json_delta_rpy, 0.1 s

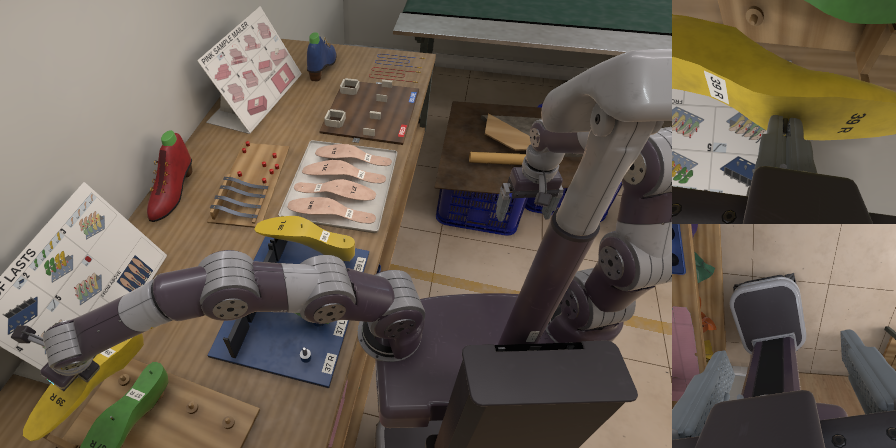R 320 -135 1111, 0 0 -100, 0 -100 0, 94. L -6 813 1067, 24 44 -87, -88 48 0, 4. Base. Camera -433 267 1946, 66 3 -75, -1 -100 -4

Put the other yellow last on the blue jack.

{"right": {"position": {"x": 0.4, "y": -0.2, "z": -0.1}}, "left": {"position": {"x": 15.6, "y": -17.2, "z": 5.9}, "rotation": {"roll": -0.3, "pitch": 0.0, "yaw": -3.2}, "grip": 0.00}}
